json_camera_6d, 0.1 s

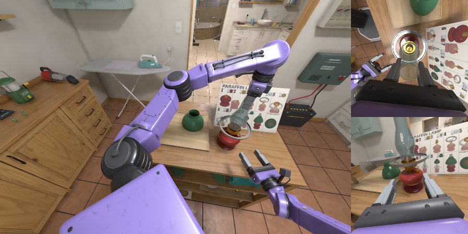R 357 180 587, -16 -65 74, 99 -12 12, 70. L 330 -62 561, 0 70 72, 50 -62 60, 42. Base. Head 57 46. Camera 687, 0 -70 -72
{"right": {"position": [0.357, 0.180, 0.587], "rotation": [-0.013, -0.753, -0.658, 0.986, -0.118, 0.115], "gripper": 0.070}, "left": {"position": [0.330, -0.062, 0.561], "rotation": [-0.864, -0.364, 0.349, 0.504, -0.619, 0.602], "gripper": 0.042}, "base": [0.000, 0.000, 0.000], "head": [0.988, 0.801]}

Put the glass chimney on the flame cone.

{"right": {"position": [0.357, 0.180, 0.586], "rotation": [-0.013, -0.753, -0.658, 0.986, -0.118, 0.115], "gripper": 0.070}, "left": {"position": [0.331, -0.051, 0.570], "rotation": [-0.864, -0.363, 0.349, 0.504, -0.620, 0.602], "gripper": 0.033}, "base": [0.000, 0.000, 0.001], "head": [0.988, 0.801]}
